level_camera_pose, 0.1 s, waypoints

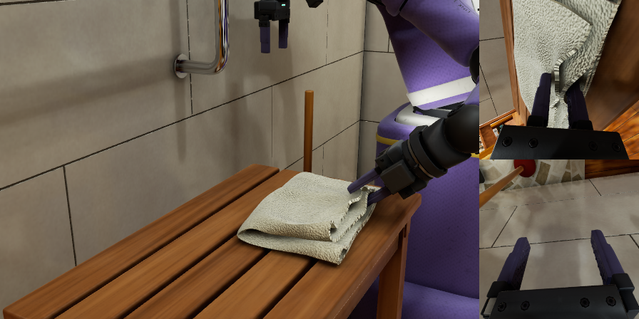R 71 164 1226, 0 100 0, -52 0 -85, 68. L 174 324 780, -70 64 33, 58 77 -27, 17. Camera 808, -1 32 95, 100 2 0
R518541556500600500448500415068 L544581445430564533558577473017

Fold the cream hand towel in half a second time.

L544581445430563533557577473024
